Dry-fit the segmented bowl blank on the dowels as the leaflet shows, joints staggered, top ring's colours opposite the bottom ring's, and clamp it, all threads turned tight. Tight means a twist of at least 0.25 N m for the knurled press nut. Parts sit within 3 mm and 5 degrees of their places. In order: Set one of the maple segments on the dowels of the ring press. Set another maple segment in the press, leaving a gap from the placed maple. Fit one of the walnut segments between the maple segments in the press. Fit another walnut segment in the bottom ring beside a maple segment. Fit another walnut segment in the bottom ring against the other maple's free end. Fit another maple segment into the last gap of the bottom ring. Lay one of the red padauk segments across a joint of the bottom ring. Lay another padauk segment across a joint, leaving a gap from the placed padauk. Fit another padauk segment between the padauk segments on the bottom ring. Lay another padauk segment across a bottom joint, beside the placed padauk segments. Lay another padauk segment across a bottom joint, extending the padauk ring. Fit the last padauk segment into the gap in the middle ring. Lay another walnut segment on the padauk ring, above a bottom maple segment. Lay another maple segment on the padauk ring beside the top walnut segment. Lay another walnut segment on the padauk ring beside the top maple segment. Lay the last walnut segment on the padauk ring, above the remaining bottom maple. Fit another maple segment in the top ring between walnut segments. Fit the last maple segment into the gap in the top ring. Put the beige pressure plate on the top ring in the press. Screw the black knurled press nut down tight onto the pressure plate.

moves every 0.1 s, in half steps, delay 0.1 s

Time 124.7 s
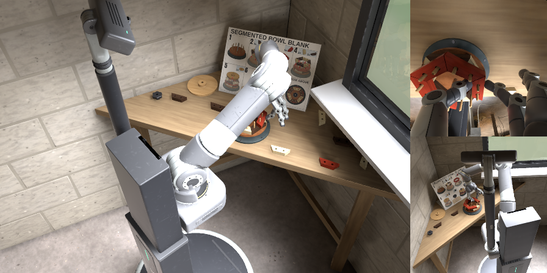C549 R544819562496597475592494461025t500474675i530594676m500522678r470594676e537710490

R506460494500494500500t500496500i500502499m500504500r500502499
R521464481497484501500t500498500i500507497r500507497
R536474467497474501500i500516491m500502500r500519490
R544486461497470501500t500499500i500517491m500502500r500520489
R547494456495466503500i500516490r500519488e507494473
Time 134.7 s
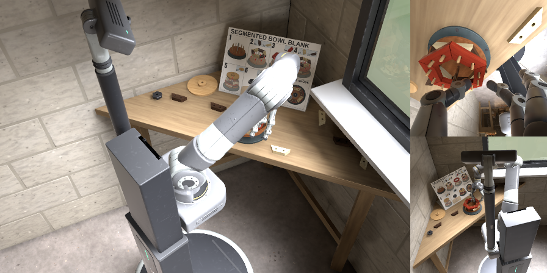C549 R533809550459591491516498401033t500472675i530597675m500528678r470597675e534701472

R450430539502462486500t500497500i500516489m500503500r500515490e457472530
R433464552504450482500t500497500i500514490r500512491e465484545
R426494556506444481500r500510493e473494552
R423510558510442482500i500506495r500507495e476498551
R424512556512442483500r500505496e475498547
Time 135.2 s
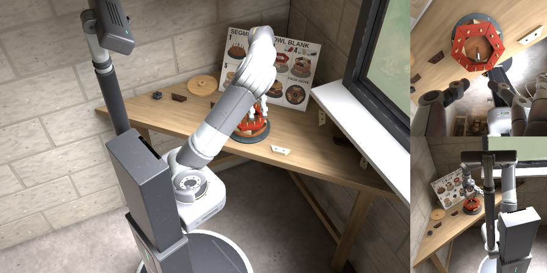C549 R519795560477596483551496414039t500468676i530622659m500530678r470620661e524695480

R424508554516444484500e475496540
R424506554517444486500i500504496e475496534
R425504552519444487500i500503497e476498530
R425502552520444490500e478498524
R427504552521444492500e483500522
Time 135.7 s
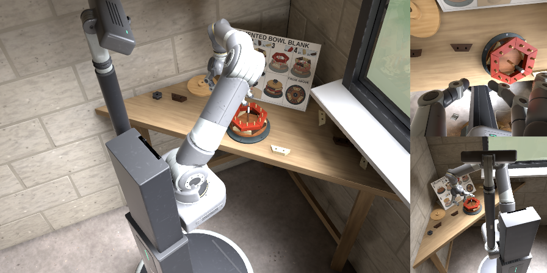C549 R499797576500600490588495454040t500468676i530621661m500531678r470625657e517694492

R427506552523444495500i500503497e489504522
R429514553522444496500e499510523
R429524551523444499500i500503497e507516525
R429536551525442502500i500503497e514524530
R431544552524442503500i500503497e520534536
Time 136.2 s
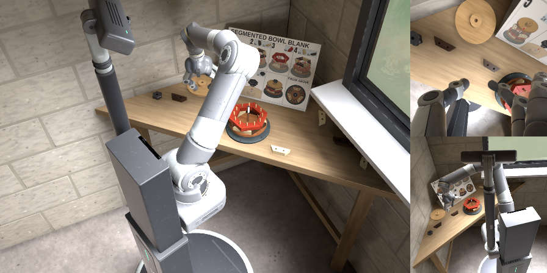C549 R478801591505599512600494506040t500468676i530618662m500531678r470625657e515697500

R433558552523444507500i500503497e528548544
R435568553522446509500e532560552
R441570548520450510500
R450566539516458509500i500506495
R469552526510472507500i500506495
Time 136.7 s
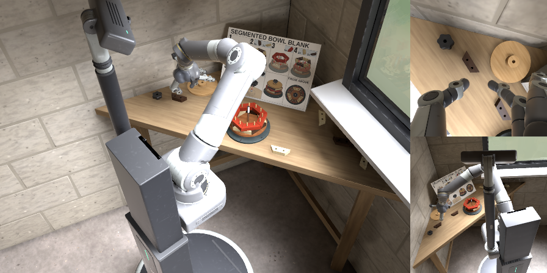C549 R459817606488595530583493555040t500468676i530616665m500531678r470625657e521711513

R483536515506484506500
R496520507i500505496
Ri500505496
Ri500505496
Ri500504496
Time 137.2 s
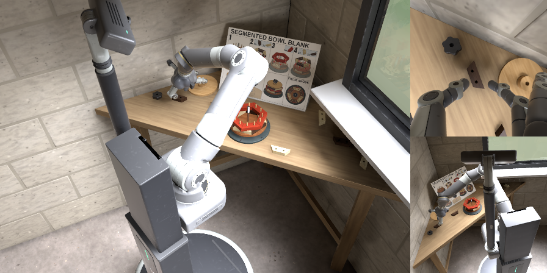C549 R454825610480593532574493567040t500468676i530620661m500531678r470625657e524718519

Ri500503497
hold
hold
R500510500
R500524500
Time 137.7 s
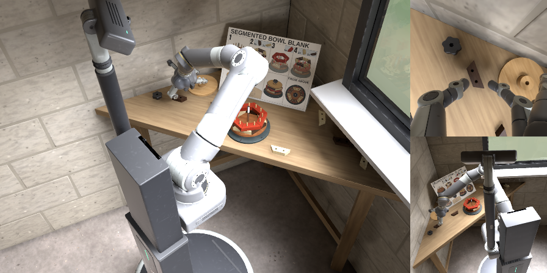C549 R454825610480593532574493566040t500468676i530624657m500531678r470625657e524718519

R500530500
R501530498e505518510
R501524498e506516508
R500516500
R500506500
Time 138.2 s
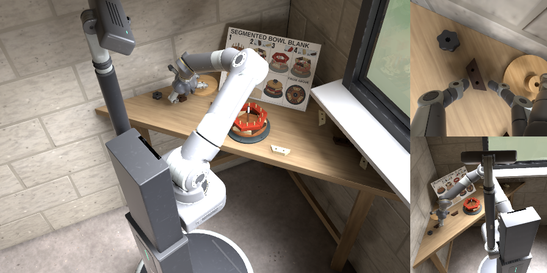C549 R454833610480593532575493566040t500468676i530625657m500531678r470625657e524722521

hold
Rt500503501m500496500
Rt500510500m500489500
Rt500506499i500498502m500490498r500498502
Rt500517495i500493506m500475491r500493506
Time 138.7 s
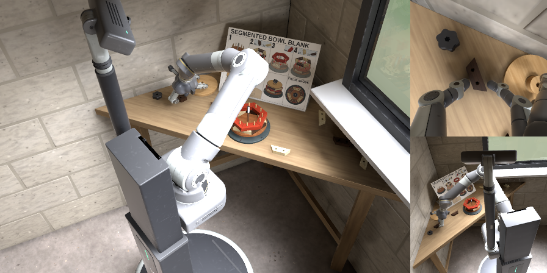C549 R454833610480593532574493566034t500470676i530625657m500527678r470625657e524722521

Rt500525490m500464482
Rt500527488i500492506m500463481r500492506
Rt500528488i500492506r500492506
Rt500525490i500492506m500467485r500492506
Rt500521492i500492505m500471487r500492505
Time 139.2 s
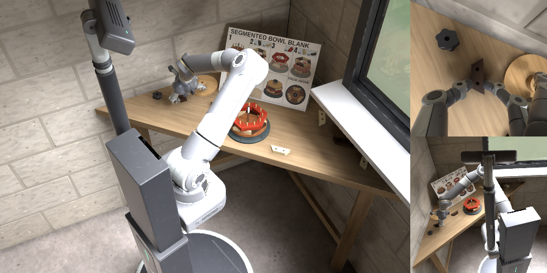C549 R454833610480593532575493566020t500476674i530615664m500519676r470616664e524722521

Rt500518493i500492505m500474489r500492505
Rt500515495i500492505m500478491r500492505
R500498500500498500500t500519493i500492505m500471488r500492505
R503482497499496502500t500522491i500492505m500468484r500492505
R513464493499492502500t500525489i500494503m500464482r500492505
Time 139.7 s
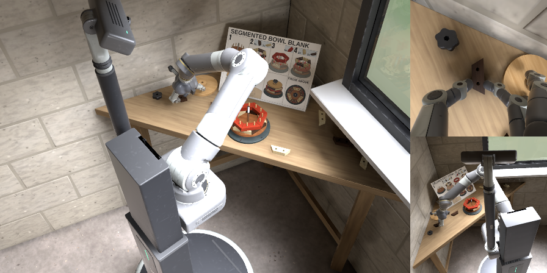C549 R454833610481593532574492567021t500476675i530604672m500520676r470608670e524722521

R531458487500482500500t500524490m500465483r500493504
R551462476500472500500t500519493i500498501m500472488r500494503e559514454
R570468470499462502500t500522491i500498501m500468485r500497501e578538445
R582474467499454502500t500524490m500464482r500498501e577542441
R583476463499452502500t500525488i500499500m500462480r500498500e564538443
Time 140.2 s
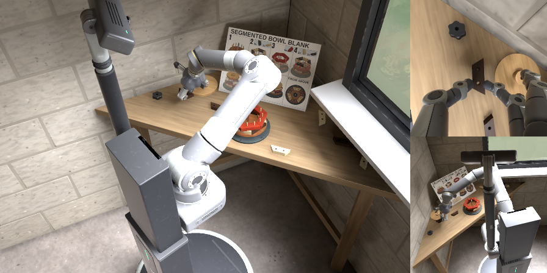C549 R465823605474593528558492581020t500477675i530597676m500520676r470597676e536724510

R583476463497452501500i500499500r500498501e552532449
R585476464497450501500t500525489i500499500e541528456
R587476464498450499500i500499500r500499500e531522462
R587474463498448499500e523516467
R590474461498446499500e514506475
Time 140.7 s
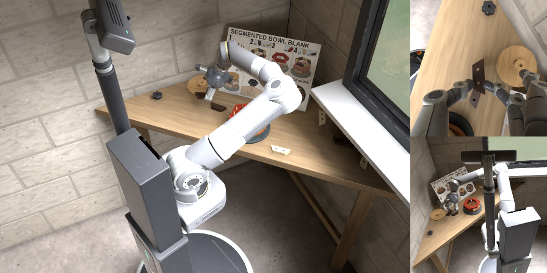C549 R488816595464592513516492598019t500478674i530595676m500519676r470595676e550732496

R592474460498446499500e508500482
R590474459498448499500e502494488
R587474463496448499500e497490497
R578480466496454499500
R561490473498464499500
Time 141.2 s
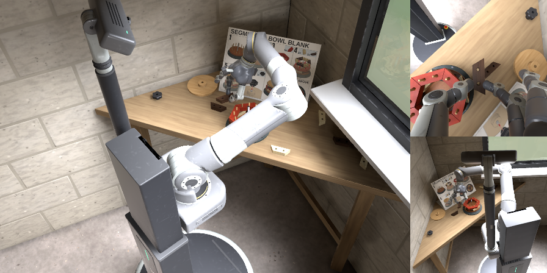C549 R513809583462592495466491594018t500478674i530595676m500519676r470594676e553732490

R543498482498474499500
R529506488497484497500
R514510494499492497500
Rt500522490i500499500m500466483
Rt500517493i500497501m500473488r500497501
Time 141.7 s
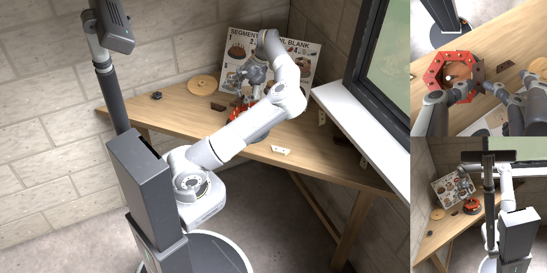C549 R523809578464592486446492584018t500478674i530595676m500519676r470594676e552730490

R500500500498500499500t500512496i500495502m500481493r500495502
Rt500510497i500498501m500485494r500497502
Ri500500501m500484494r500500501
Ri500502499r500502499
hold
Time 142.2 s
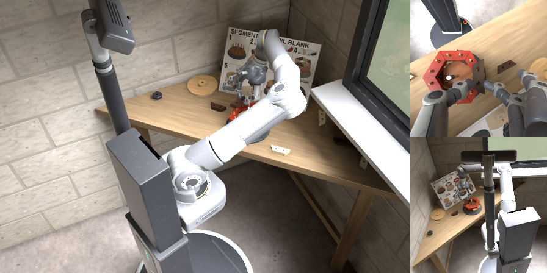C549 R524809578465592485446493584021t500476675i530591678m500521677r470591678e552730491

hold
R502502501i500502499r500502499
R502508501499500502500
R502514501
R500518500
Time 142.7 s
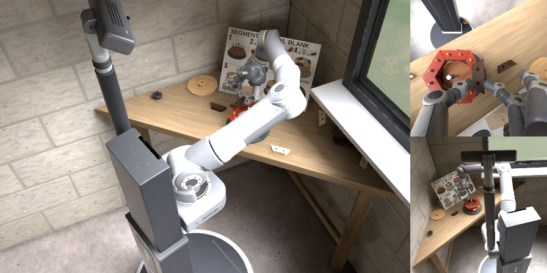C549 R524810578464592485446493584021t500476675i530593676m500521677r470593677e552731491

R498518499
R497518501t500510496m500485494r500501500
R499514502t500509497m500487495
R500510500t500508497m500489496
R500506500t500507498m500490497
